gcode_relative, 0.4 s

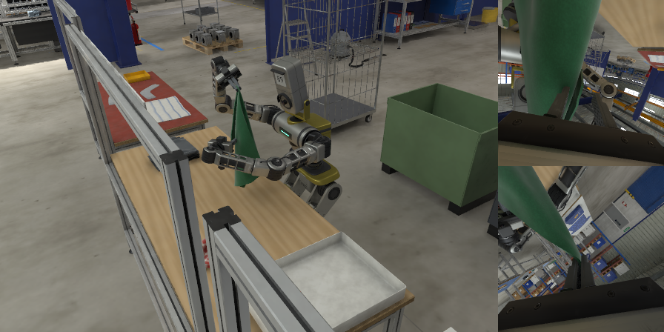R 367 16 1388, 0 95 -31, -87 15 47, 3. L 425 11 1141, -75 -64 -14, 65 -76 0, 43. Base. Camera 1058 1549 1977, -37 -78 -51, -89 46 -6

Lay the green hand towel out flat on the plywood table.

T1 G91 G1 X0.0 Y0.0 Z0.0 A0.0 B0.0 C0.0 S2.4
T2 G91 G1 X1.2 Y-3.5 Z-0.2 A0.0 B0.0 C0.0 S24.8
